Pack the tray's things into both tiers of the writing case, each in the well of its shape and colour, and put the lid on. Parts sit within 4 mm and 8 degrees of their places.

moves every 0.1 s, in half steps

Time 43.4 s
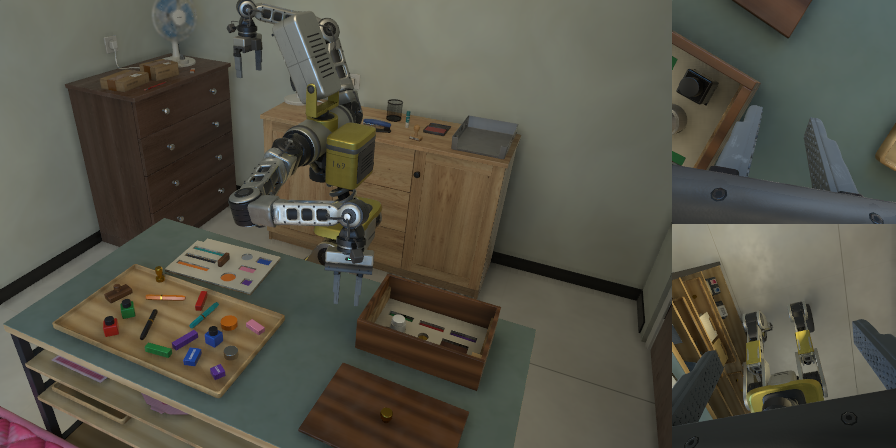C531 R431634724500600500545500589110e498600741 L513707495497595469400500510037e452669541

L430502489506466501500
L428502489506466503500
L428500489506466503495
L428500489506466501500
L428502489506466503500
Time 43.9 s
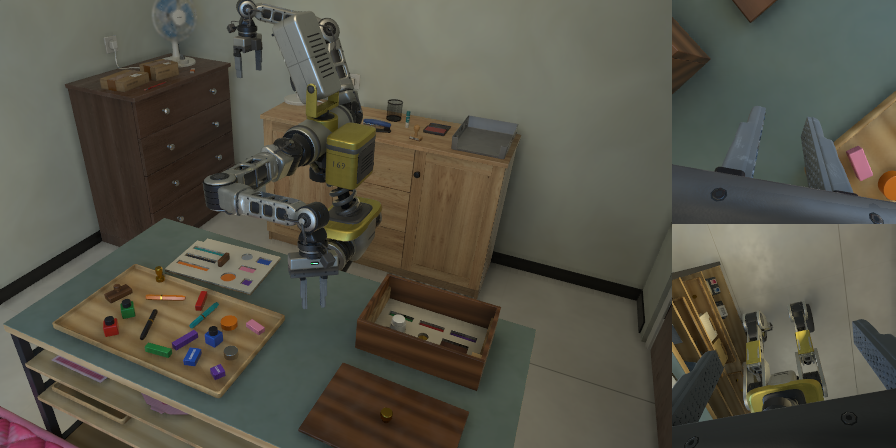C531 R431634724500600500545500589110e498600741 L495708492503597474402498481032e435662548

L428500489506466503500
L428500489507466505495
L426500489507466505500
L426500491507466505500
L426500491505466505500
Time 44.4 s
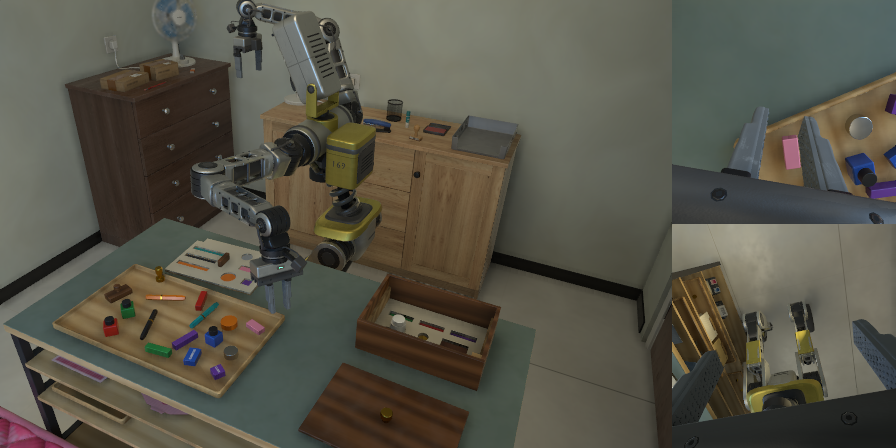C531 R431634724500600500545500589110e498600741 L474708489507598482414496448027e426657554

L426500489505466507496
L426502489505466507500
L426502489505466507500
L424502490503466508500
L426502489503466510500
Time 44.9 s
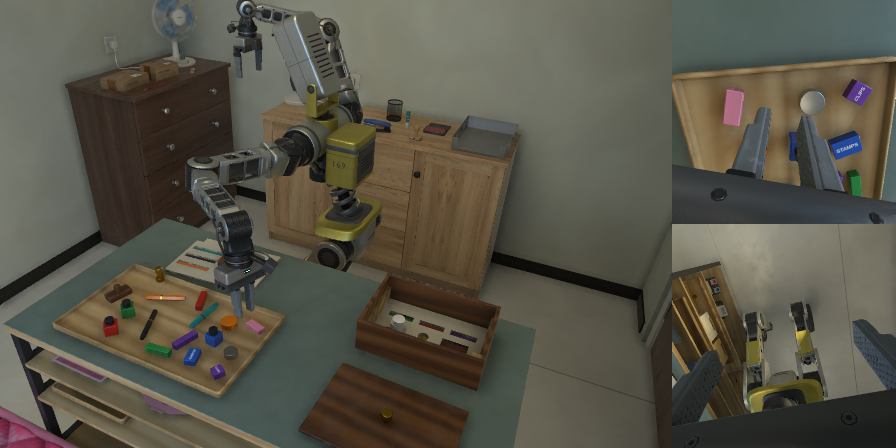C531 R431634724500600500545500589110e498600741 L453708486505599488435494424023e422656558

L426504489503466510500
L424504490503466510500
L416506487503468510500
L409508485503468510500
L403514484501472508500
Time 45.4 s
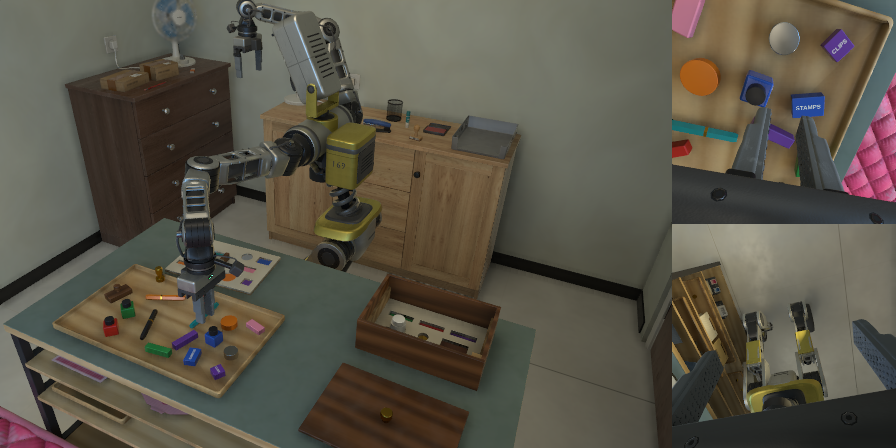C531 R431634724500600500545500589110e498600741 L431710482499600492461492408023e421656558

L399518483501478506500
L399524483501488504500
L409532485
L436540490
L463538493
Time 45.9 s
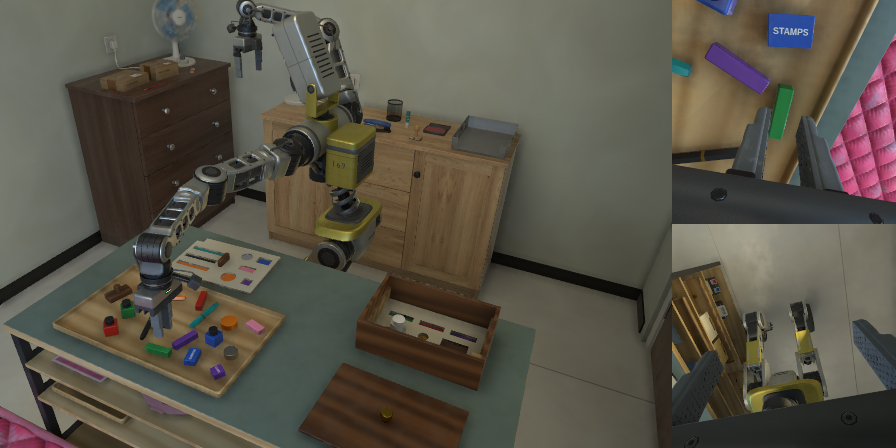C531 R431634724500600500545500589110e498600741 L409718478498600492468492406023e426660553

L483522496
L494508499
L500500500500500502500
hold
L500500500
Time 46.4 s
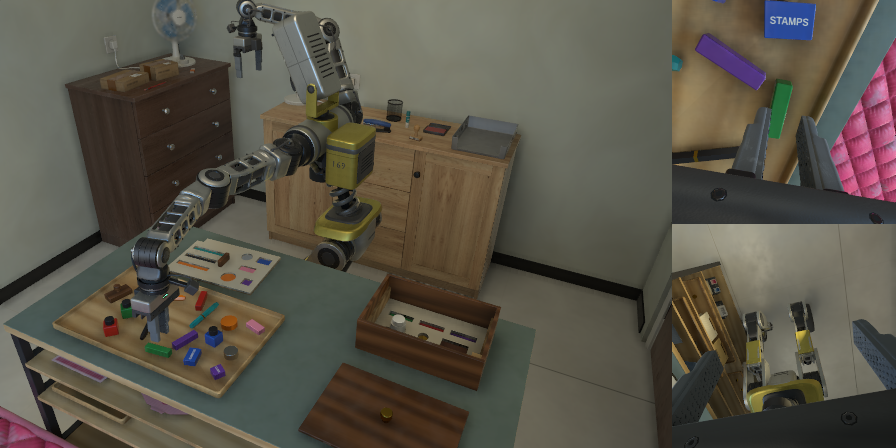C531 R431634724500600500545500589110e498600741 L408720478497600492468491406023e428662552

L500504500
L500516498
L500530498
L500538500
L500540500
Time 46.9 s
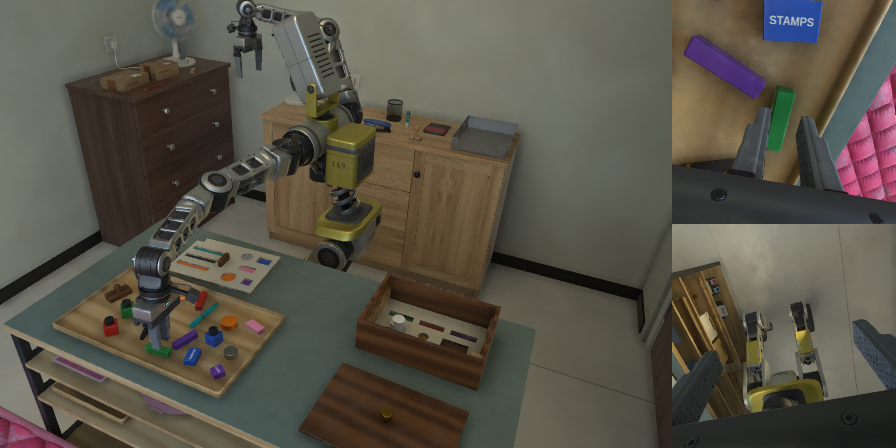C531 R431634724500600500545500589110e498600741 L407727478497600492468491406023e429664551

L500534500
L500524500
L500512500
hold
hold
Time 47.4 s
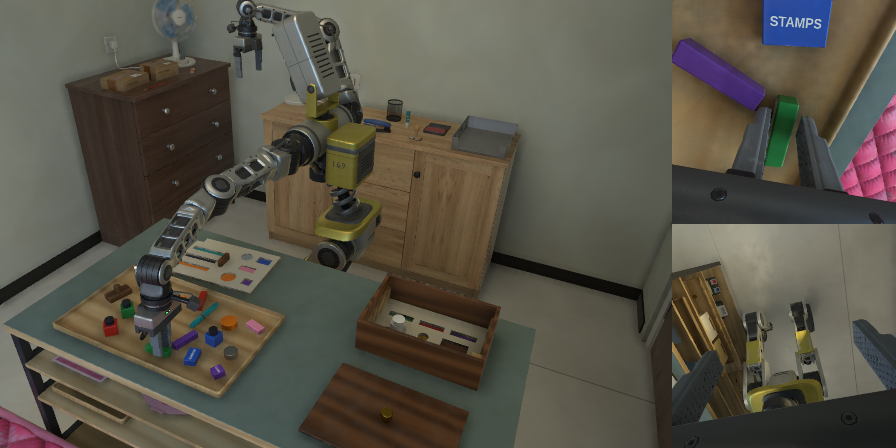C531 R431634724500600500545500589110e498600741 L407731478497600492468491406023e431666550

L500500500500500500477
hold
hold
hold
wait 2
L500486500
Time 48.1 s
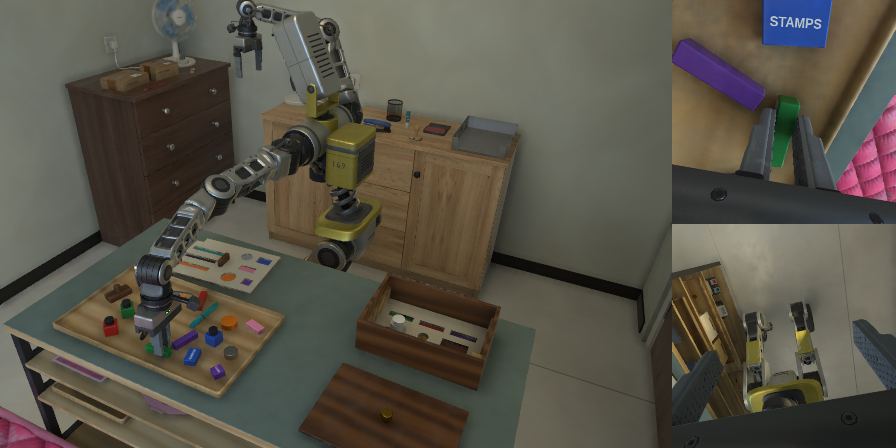C531 R431634724500600500545500589110e498600741 L407731478497600492468491406016e431666550

L500472500
L504456501
L517446504
L539436509
L566434514
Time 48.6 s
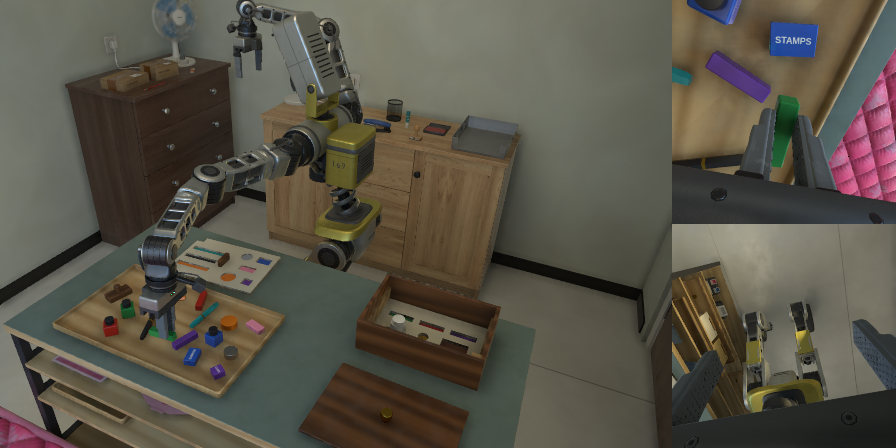C531 R431634724500600500545500589110e498600741 L412719479497600492468491406016e425660554

L585442517
L595458520
L602470521502502498500
L604478523504504498500
L604486523504504498500
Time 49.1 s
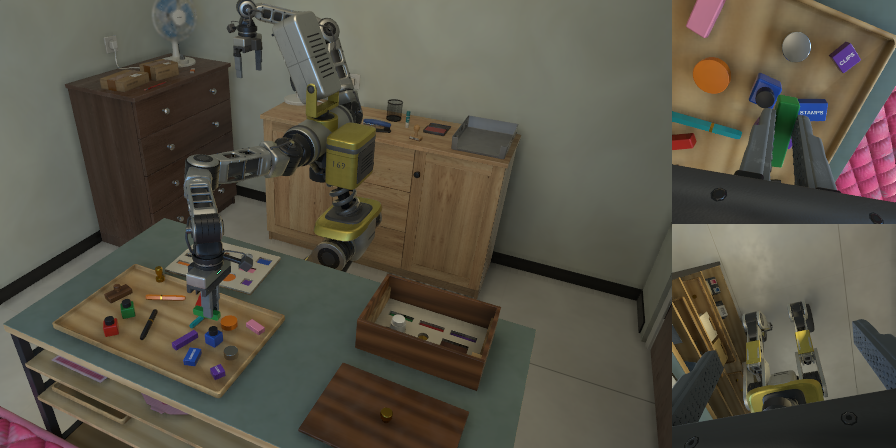C531 R431634724500600500545500589110e498600741 L437708484497600493467492406016e421654558

L606490523504504498500
L606492523
L606494523502504498500
L606498523504504498500
L606498523504504498500
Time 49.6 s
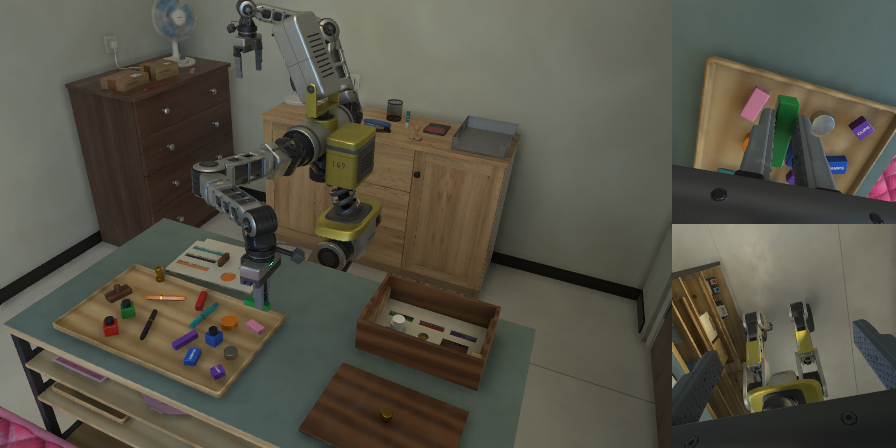C531 R431634724500600500545500589110e498600741 L465706491498600495463495407016e427656554

L604500523502504500500
L604500525502504500500
L606500523502504498500
L605500521504504498500
L606500523504504499500
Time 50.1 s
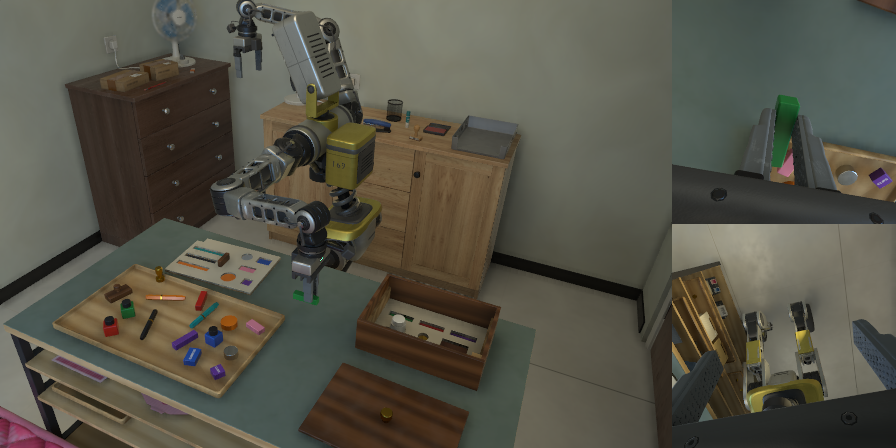C531 R431634724500600500545500589110e498600741 L493705497499600498460497409016e440664545

L604500523502504500500
L604500523502504498500
L604500523
L606500523502502500500
L606502523
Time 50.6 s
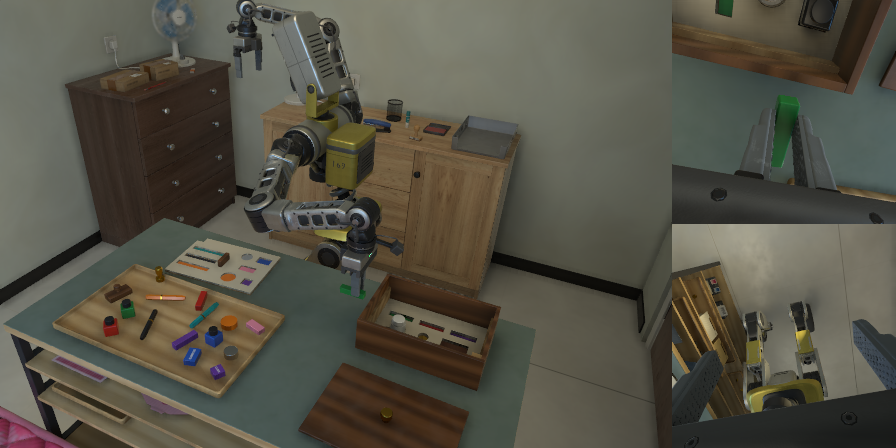C531 R431634724500600500545500589110e498600741 L525705504499600500457500410016e463671539

L606504523
L604506521e587498503
L602516521e584498509
L593532520e580502512
L571560515e556516513
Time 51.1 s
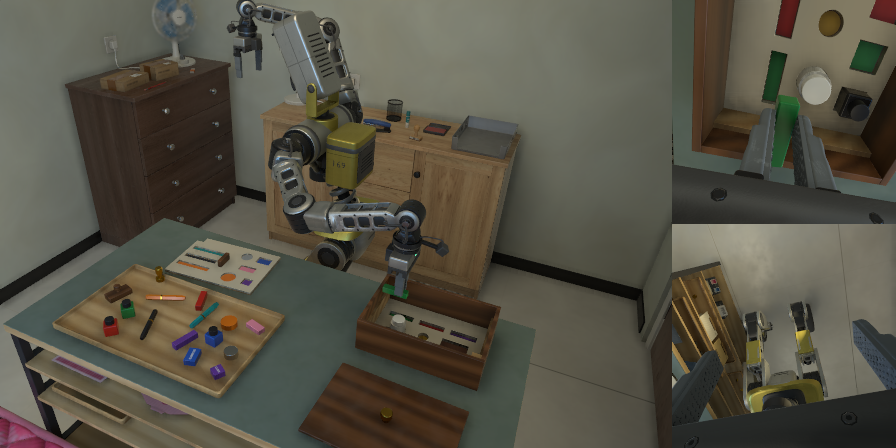C531 R431634724500600500545500589110e498600741 L549709510499600500457500410016e487672541

L543578509e530526510
L519574504e509530507
L504556501
L500530500500500498500
hold
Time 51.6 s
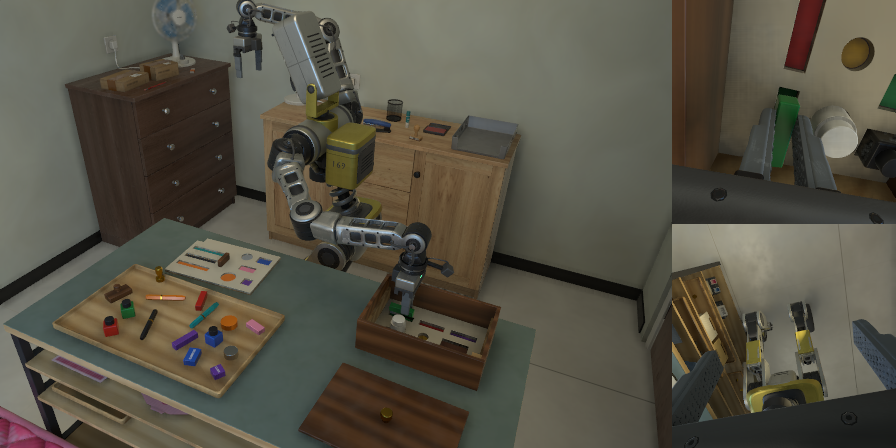C531 R431634724500600500545500589110e498600741 L555725511500600500457500410016e490678543

hold
hold
L500506498498502502500
L500514498494502503500
L500518500494500503500
L498518500496500502500
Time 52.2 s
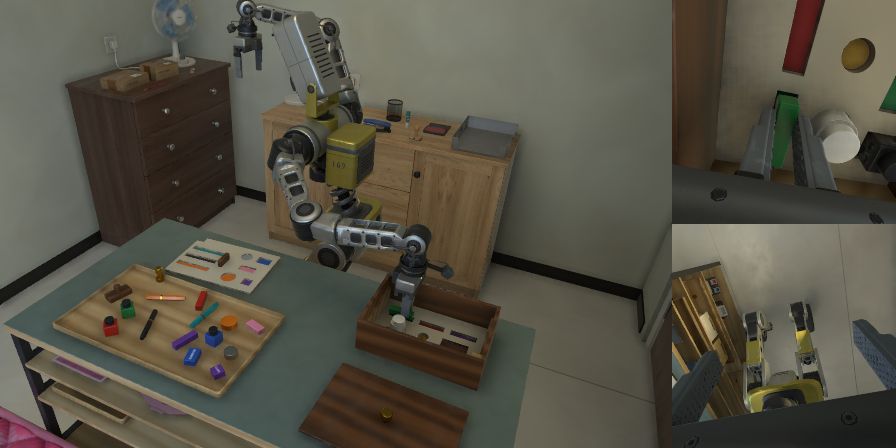C531 R431634724500600500545500589110e498600741 L555728511498600497456497410016e490679543

L500516500
L502514500
L500508500
hold
hold
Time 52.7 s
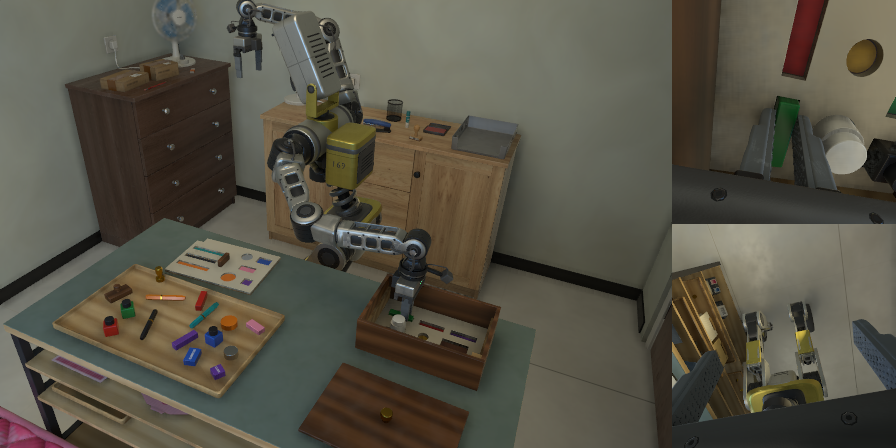C531 R431634724500600500545500589110e498600741 L555731511498600496456496410016e490680543

hold
L500500500500500500510
L500500500500500500508
hold
hold
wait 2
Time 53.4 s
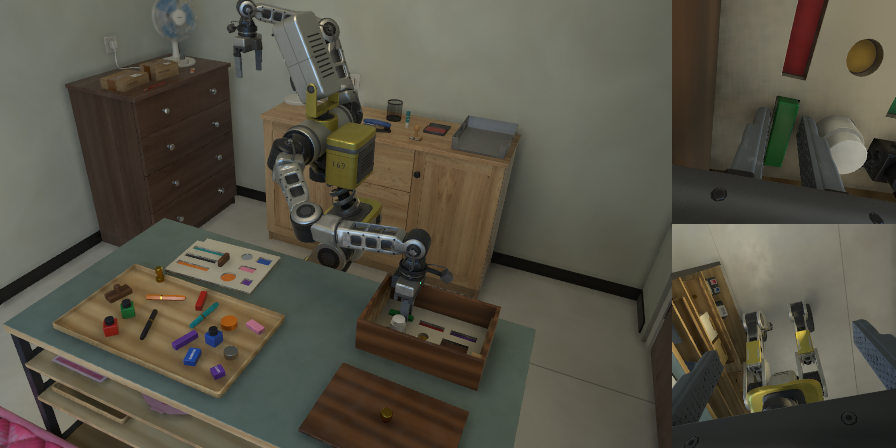C531 R431634724500600500545500589110e498600741 L555731511498600496456496410024e490680543

L500488500
L498472500
L494454501
L486442502
L458438505500502500500
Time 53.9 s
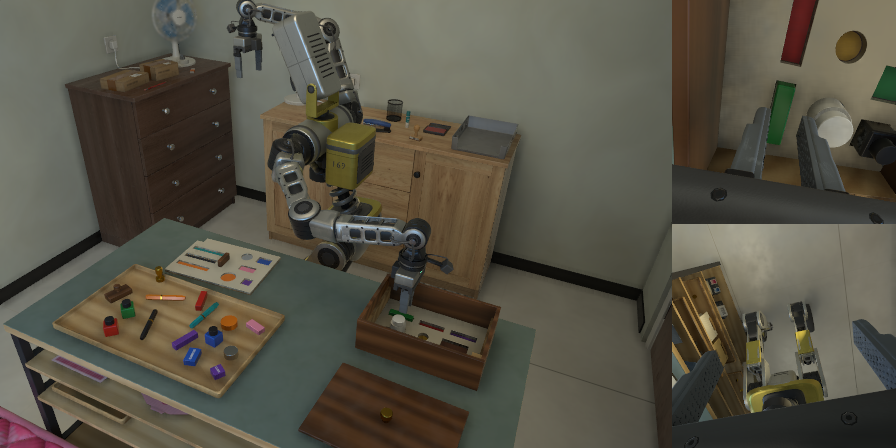C531 R431634724500600500545500589110e498600741 L554723511498600496456496410024e489677542

L431440509500504500500
L408452510500508498500
L401466511500516498500
L397478511500524498500
L397484511499530496503
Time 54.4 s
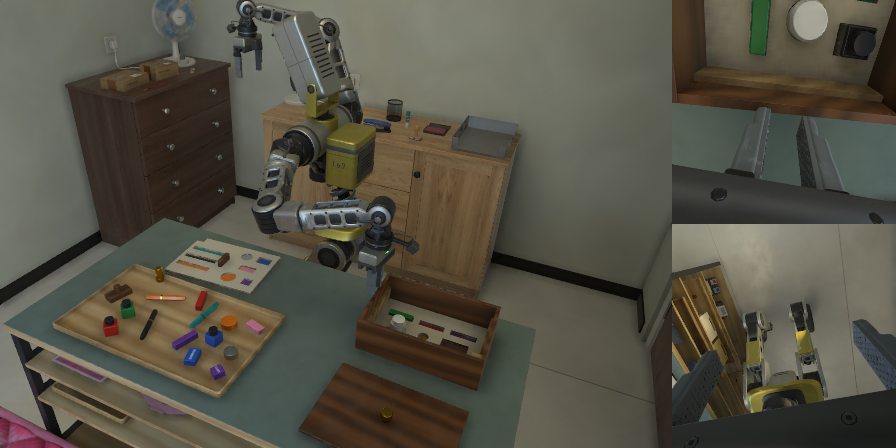C531 R431634724500600500545500589110e498600741 L530710513499600495446496416024e464672539

L397490513499534496500
L397492513499534496500
L399494511499534496500
L399498511499534496500
L399500511498534496500
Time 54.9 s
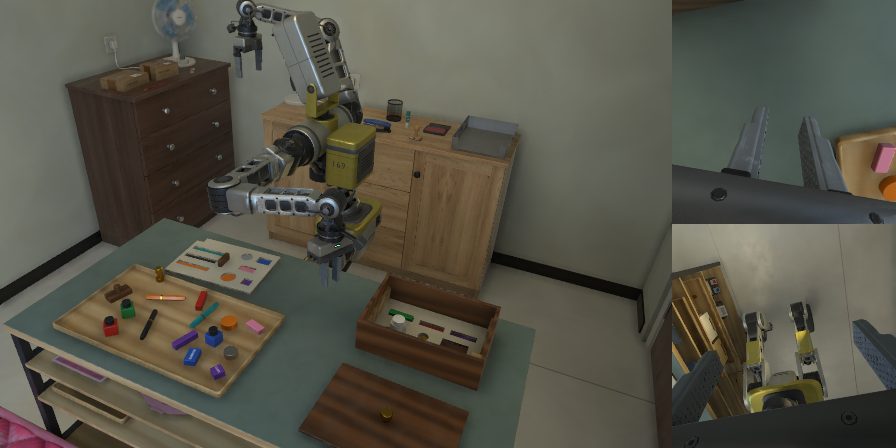C531 R431634724500600500545500589110e498600741 L505708516502600494424497435027e435662548

L399500511498536496503
L399500511498536496500e424450568
L397500511498534498500
L397500511498534498500
L399502511498534498500
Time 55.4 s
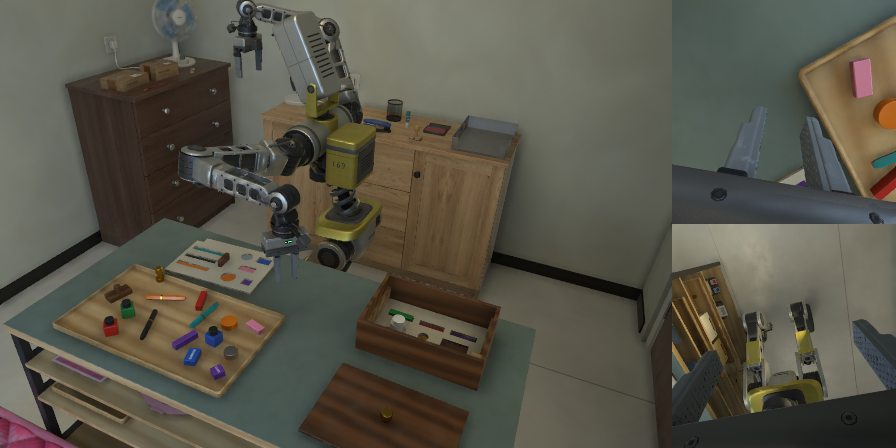C531 R431634724500600500545500589110e498600741 L477708519502599490407498462030e415650566

L399502511498534498500
L397504511498534498500
L397506511498534498500
L395508512498530500500
L395512512498524500500
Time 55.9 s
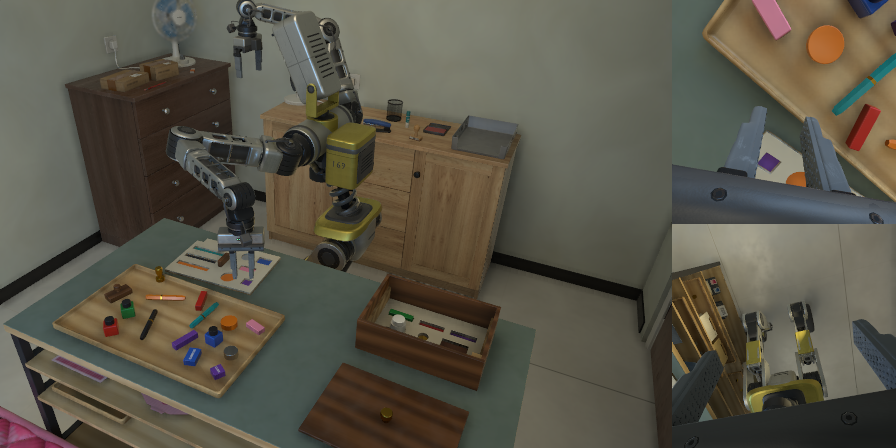C531 R431634724500600500545500589110e498600741 L450709522501599487400500494030e404645586

L395516512498518500500
L399524511498510500500
L408532510
L435538508
L462536505
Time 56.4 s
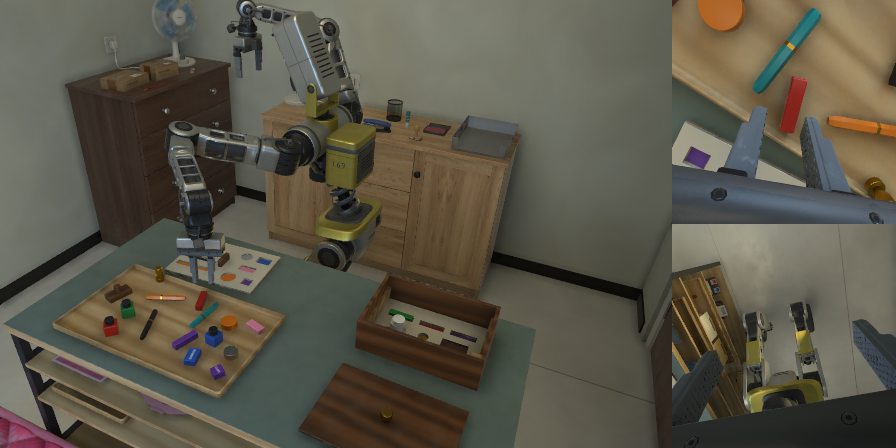C531 R431634724500600500545500589110e498600741 L422717525500599486400501505030e399648599

L486522502
L496508501
L500500500
hold
L500502500
L500516500
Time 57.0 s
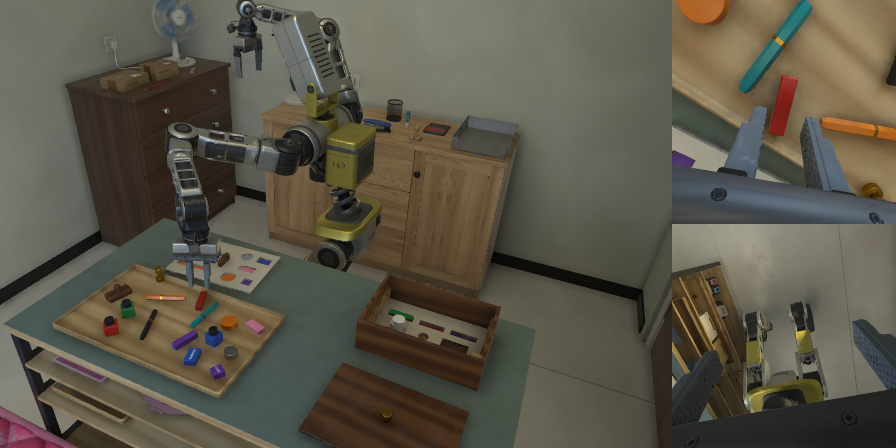C531 R431634724500600500545500589110e498600741 L420720525499599486400500505030e399649600

L500530498500502500500
L500540498
L500542500
L500534502
L500522500
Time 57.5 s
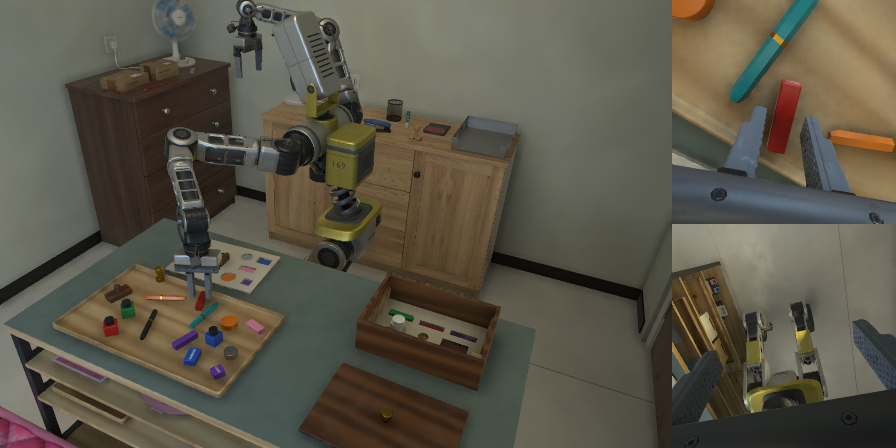C531 R431634724500600500545500589110e498600741 L420729525499599486400500505030e399653598

L500510500
hold
L500500500
L500500500500500500470
hold
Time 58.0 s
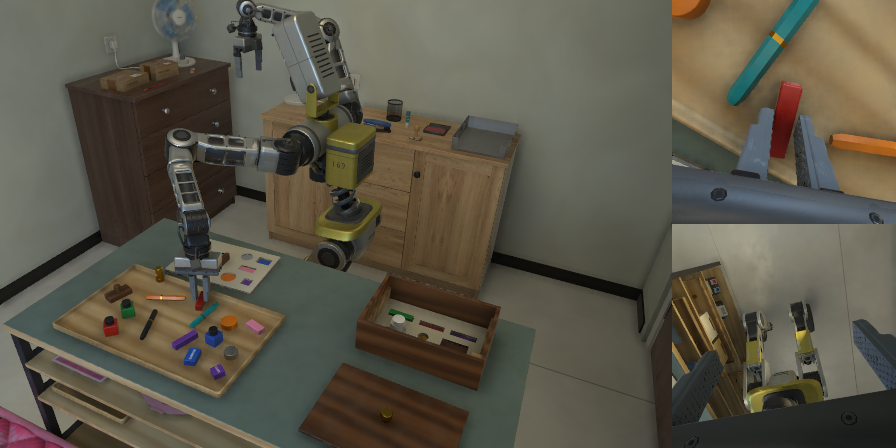C531 R431634724500600500545500589110e498600741 L420731525499599486400500506016e399653597

hold
hold
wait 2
L500486500
L502470500
L508452499
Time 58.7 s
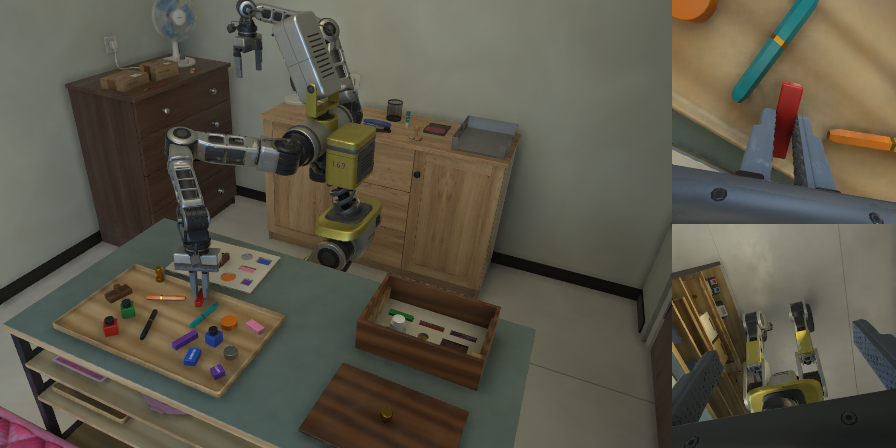C531 R431634724500600500545500589110e498600741 L421726525499599486400500505016e399652598

L520438497e502484504
L547432492
L573434489500496500500
L593448486502490500500
L603462485502482500500
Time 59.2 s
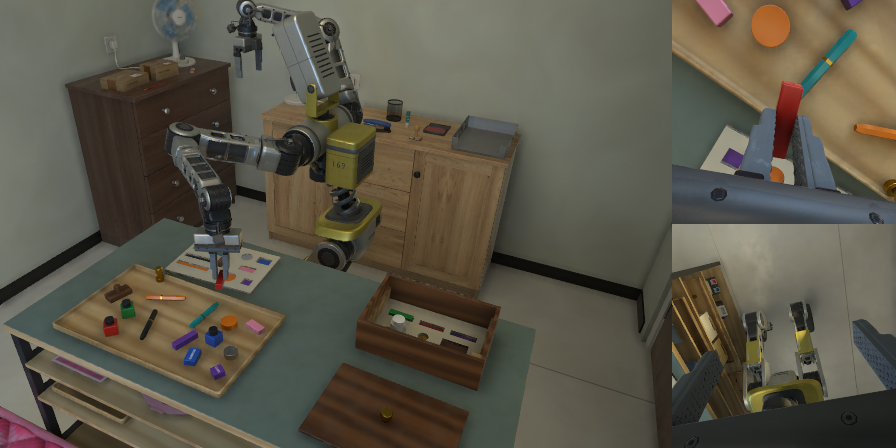C531 R431634724500600500545500589110e498600741 L438710522500599486400500500016e401647593

L609472482500472500500
L609480482500466500500
L607486482500464500500
L607490484500462498500
L607492484500462498500
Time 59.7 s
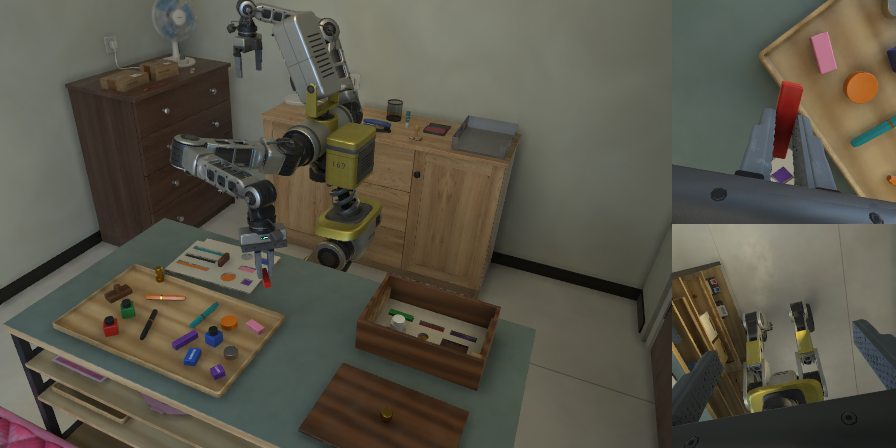C531 R431634724500600500545500589110e498600741 L467706518504599487405500468016e409647575

L609494484500462500500
L609498482500462500500
L609500484500462498500
L607500484498462498500
L607500484498462500500
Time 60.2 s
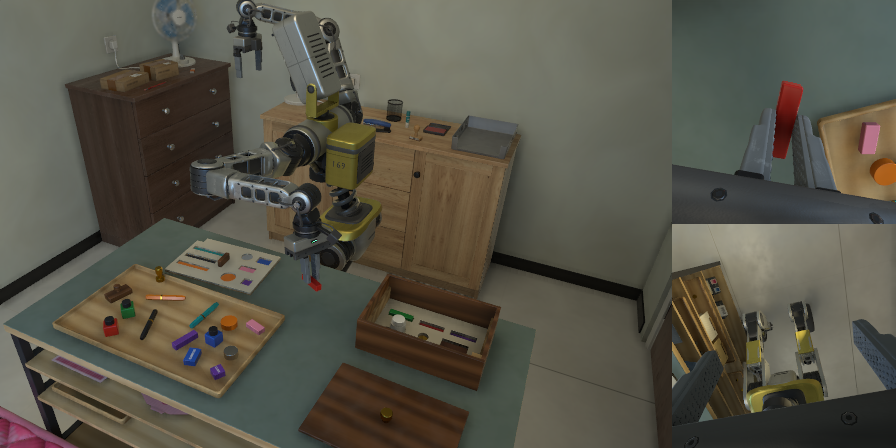C531 R431634724500600500545500589110e498600741 L496705514509599489422500437016e425655555

L607500484500462500500
L607500484500462500500
L609502484500464500500
L611504484498464498500
L611506484498470498500
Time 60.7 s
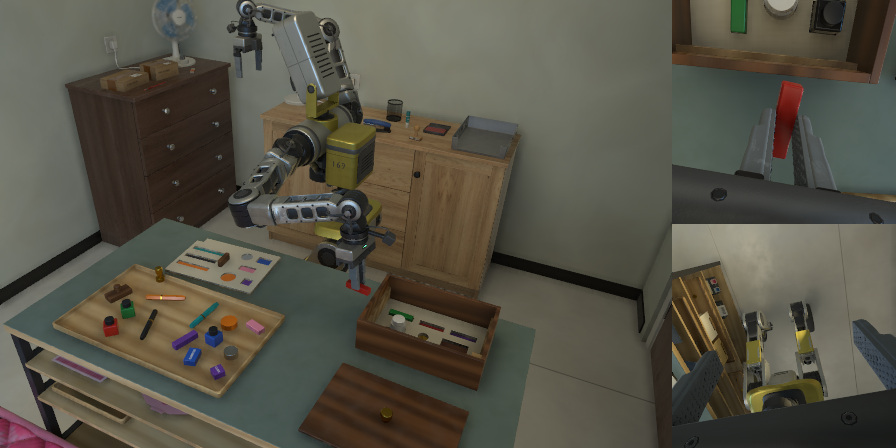C531 R431634724500600500545500589110e498600741 L523706510511599493446500416016e452669541

L611508484498476500500
L611512484500486500500
L611518484500494500500
L607524482498498498500
L605532483
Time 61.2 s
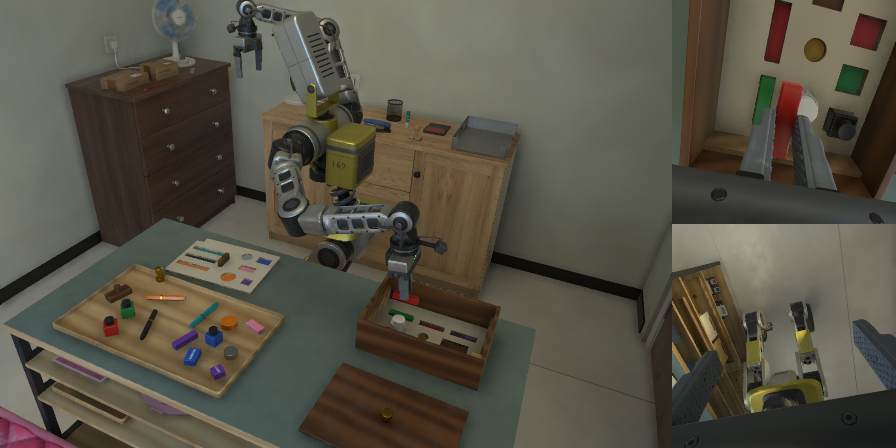C531 R431634724500600500545500589110e498600741 L555710506512599494457500410016e483674540

L597546484
L585558485
L555560489
L525552493
L507532495
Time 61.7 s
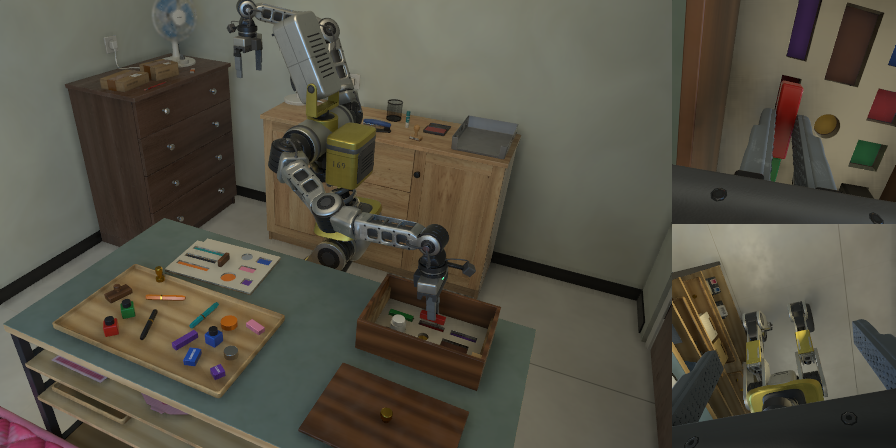C531 R431634724500600500545500589110e498600741 L571723504512599494457500410016e504675548

hold
hold
hold
L498508500
L500514500
L500518498
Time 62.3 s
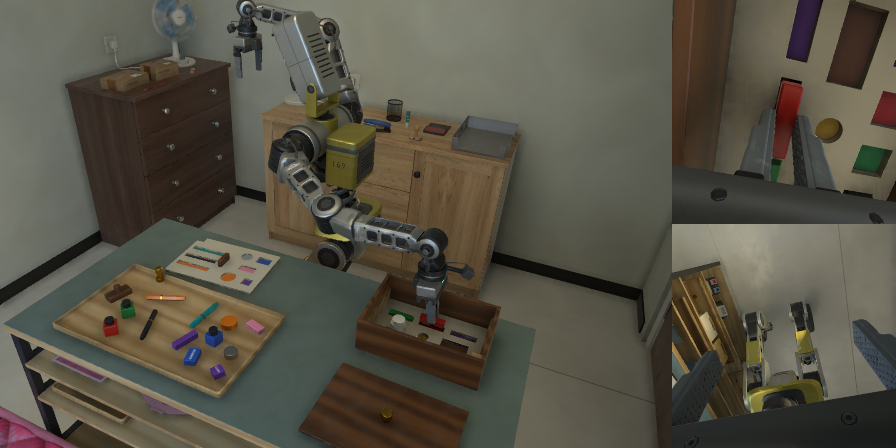C531 R431634724500600500545500589110e498600741 L571726504513599494456500410016e504677548

L500516500
L500516500
L500516500
hold
hold
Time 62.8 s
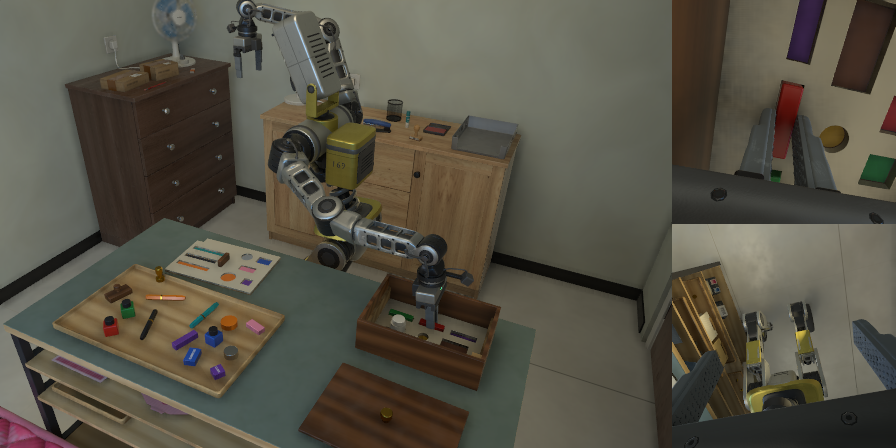C531 R431634724500600500545500589110e498600741 L571730504513599494456500410016e505678548

hold
L500500500500500500510
L500500500500500500509
hold
hold
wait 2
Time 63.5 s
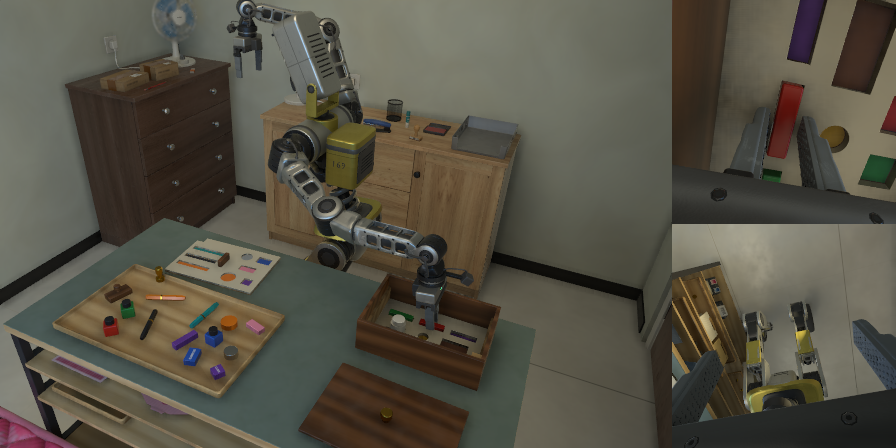C531 R431634724500600500545500589110e498600741 L571730504513599494456500410025e505678548

L500486500
L498470500
L488452500
L474442499
L445438497
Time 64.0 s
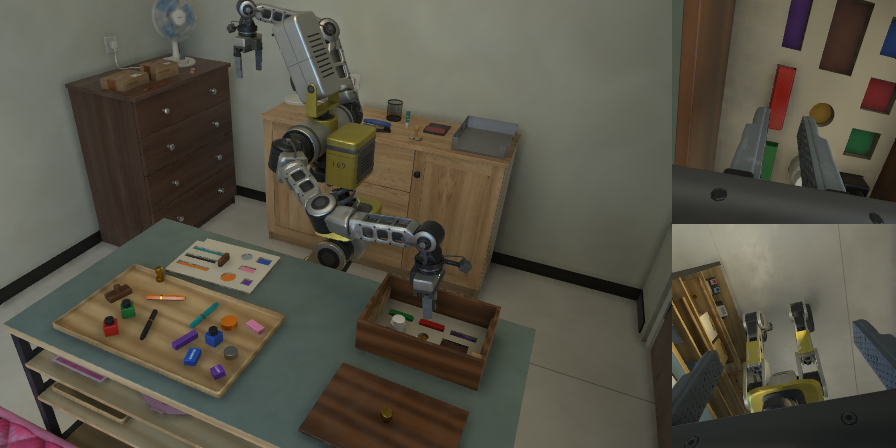C531 R431634724500600500545500589110e498600741 L567719503513599493456500410025e501675546

L417444497502498502500
L397458497502496504500
L391470498502494504503
L387480498502492504500
L385484499503488506500e404496494
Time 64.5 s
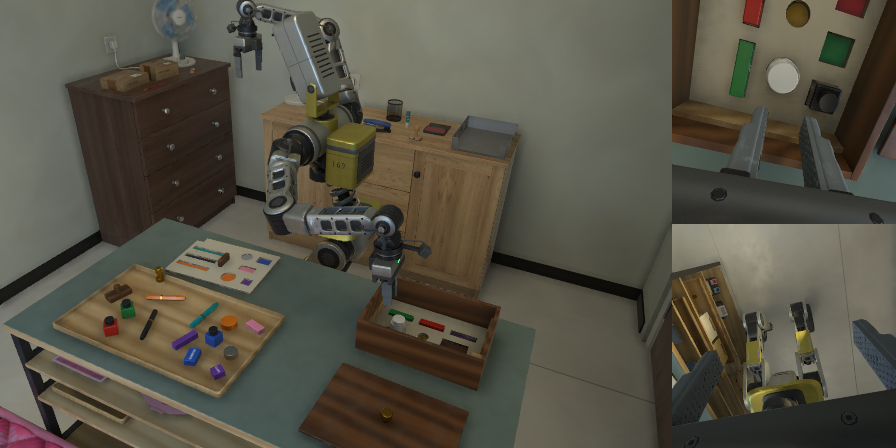C531 R431634724500600500545500589110e498600741 L539710502510599495461499408028e475673539

L385488497503484508500
L385492497505484509505
L385496499505484509500
L387498498503482510500
L385498497503482510500
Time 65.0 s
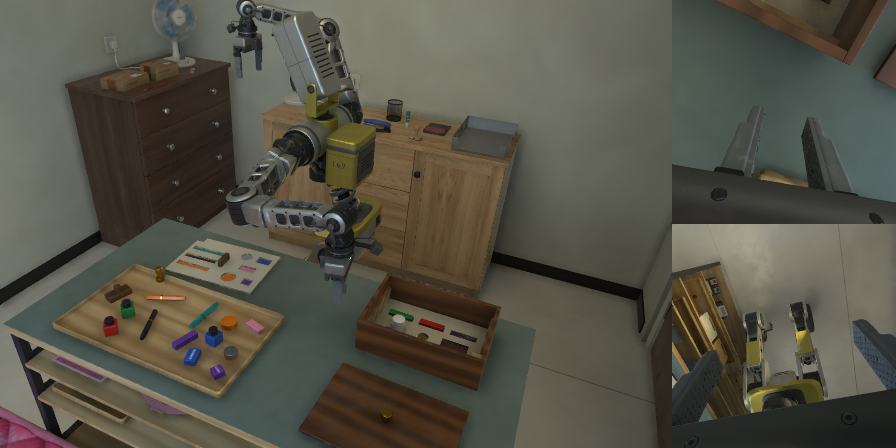C531 R431634724500600500545500589110e498600741 L508708501503600499476499403033e450668542

L385498497503484508505
L385500497503484508500
L387502496501482510500
L387500496501482510500
L385500497501484510505
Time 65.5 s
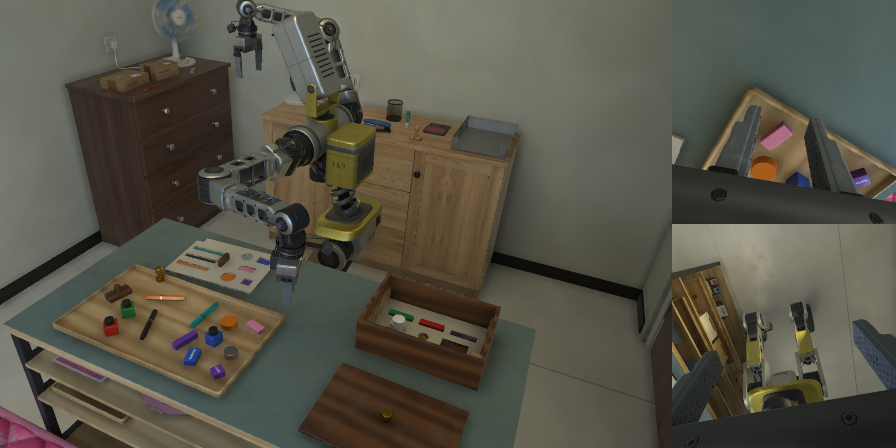C531 R431634724500600500545500589110e498600741 L477708500495600500492500400043e431659550

L385500497501484510500
L387500496501484510500
L387500496501482508500
L385498497499482508503
L385498497499484510500
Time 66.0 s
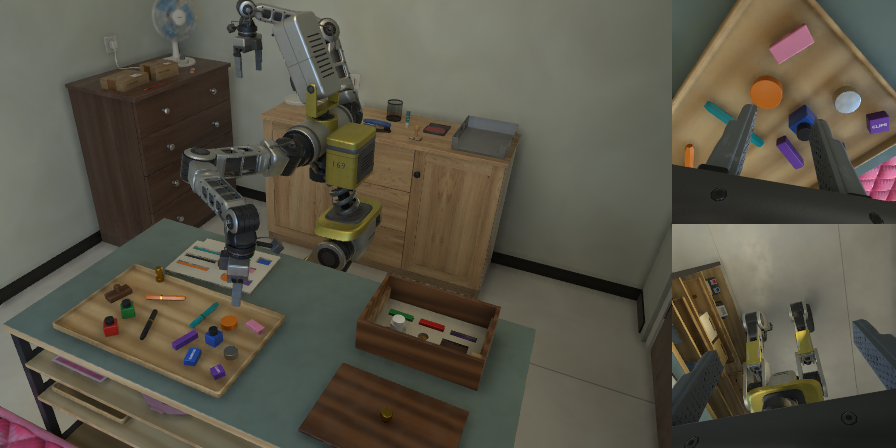C531 R431634724500600500545500589110e498600741 L446708499487599499508500400046e418651562

L386500494499484510500
L386500494499482510500
L384500495499482508500
L385502497499484508500
L387504496497484508500
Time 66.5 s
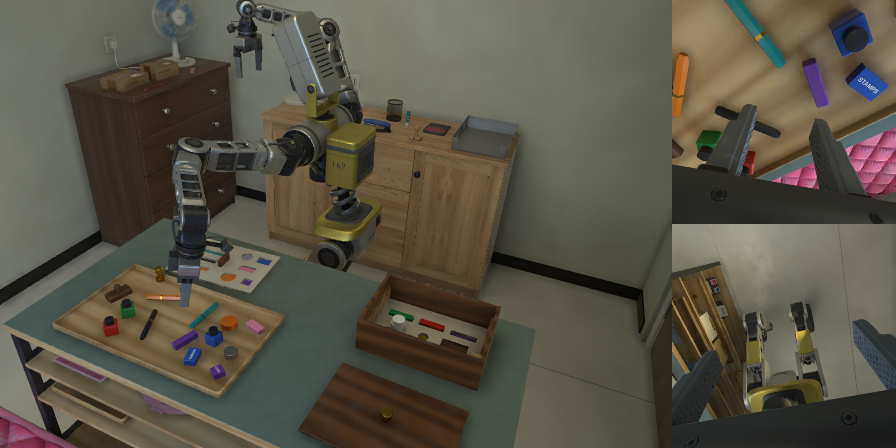C531 R431634724500600500545500589110e498600741 L415708498480598495523500403046e412648570

L388506494497486508500
L388508494499488506500
L389512496499490506500
L389516496499494504500
L393522496498496502500
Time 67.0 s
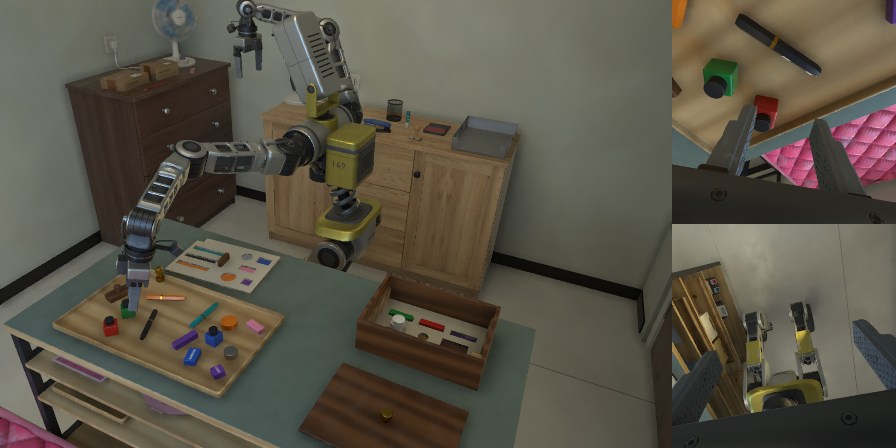C531 R431634724500600500545500589110e498600741 L384711496476597492532500405046e410651572

L405532496
L431538497
L459538497500500502500
L484524498
L496508499
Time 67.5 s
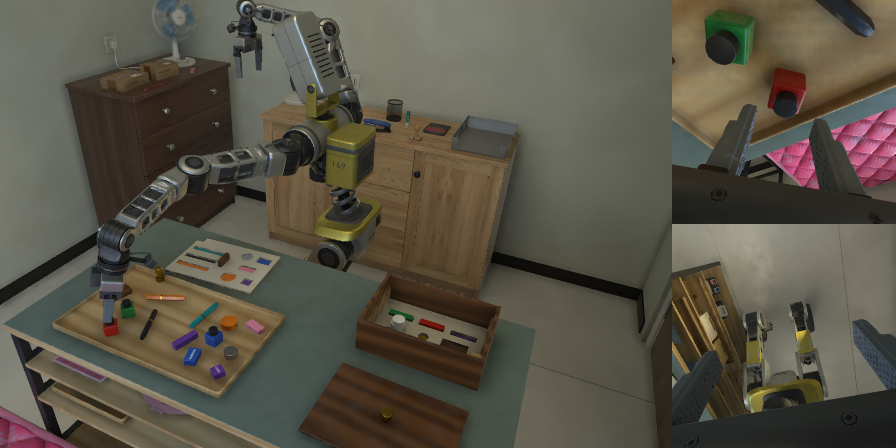C531 R431634724500600500545500589110e498600741 L371719496475597492532500405046e413659567

hold
hold
L500514498
L500530500500498500500
L502538500
L502538500
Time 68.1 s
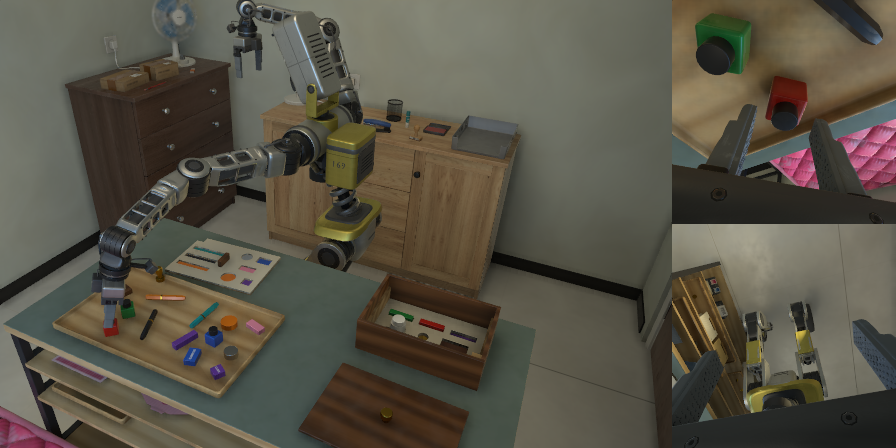C531 R431634724500600500545500589110e498600741 L371725496475596491533500406046e413662566

L502530498
L500520498
L500510500
hold
hold
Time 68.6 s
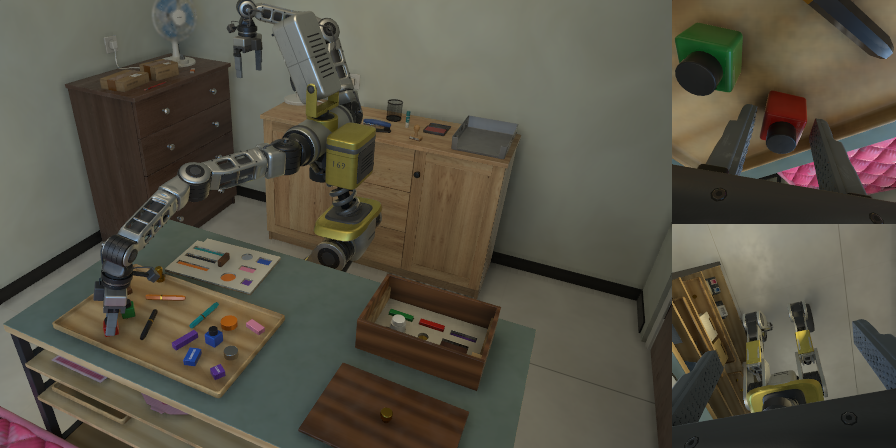C531 R431634724500600500545500589110e498600741 L371729495475596491533500406046e413664565

L500500500500500500475
hold
hold
hold
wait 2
L500486500
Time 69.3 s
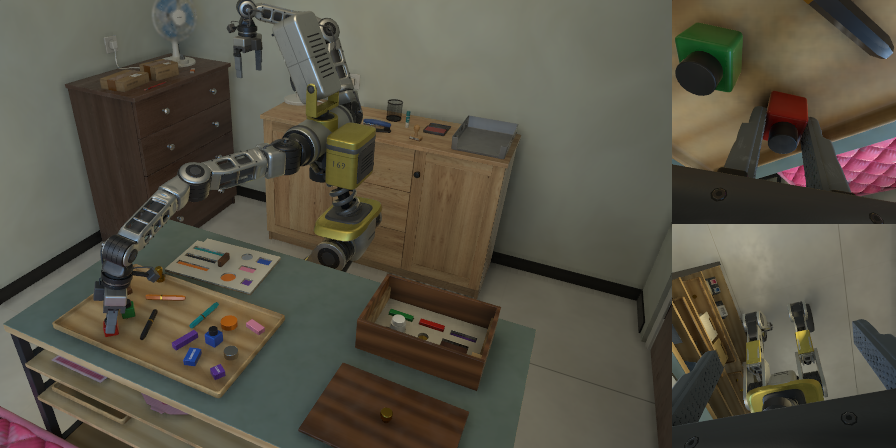C531 R431634724500600500545500589110e498600741 L371729495475596491533500406030e413664565

L500470500
L506452501
L520440499
L546434500
L572436499500498500500
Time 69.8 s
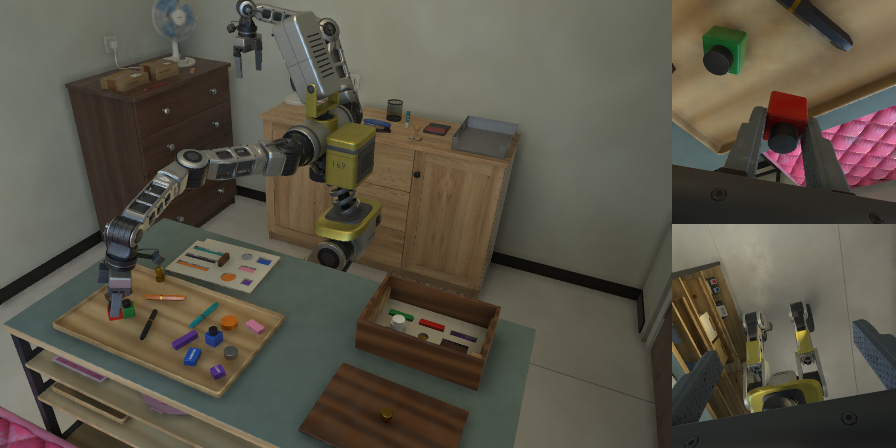C531 R431634724500600500545500589110e498600741 L378715495475596491533500406030e411656569

L593446498500496500500
L603460499500494500500
L607472498500488498500
L609480498500484498500e501486504
L611486498502482500500e504494499
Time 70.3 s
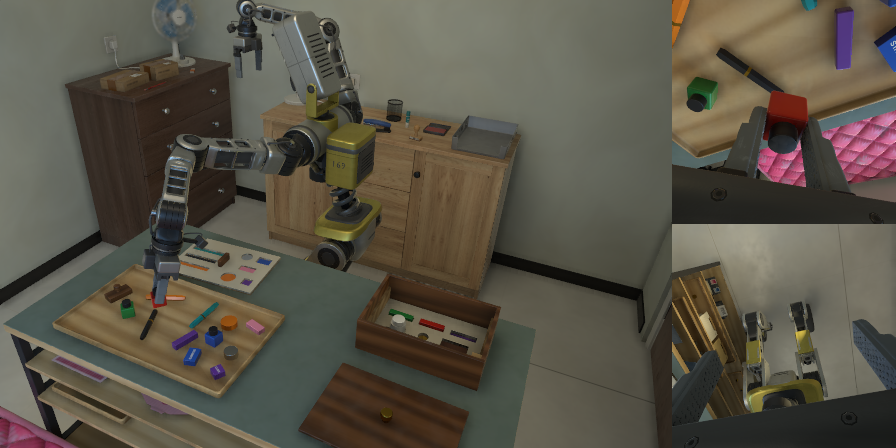C531 R431634724500600500545500589110e498600741 L403706495476596489541500409030e410647573

L613490498502482500500
L611494498500480498500
L611496498500480498500
L613498498500480500500
L613500498500480500500
